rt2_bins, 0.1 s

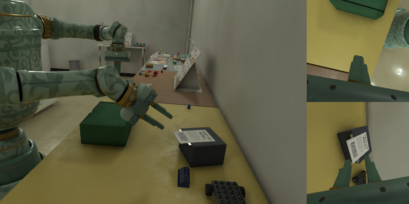R 715 -181 916, 78 23 -58, 55 18 82, 30. L 464 217 945, 1 -13 -99, -100 -5 0, 0. Base. Camera 731 -756 1176, -8 94 -33, 99 10 5

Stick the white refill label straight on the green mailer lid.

0 129 130 119 135 108 128 186 128 128 128 128 128 128 255 128 128 128
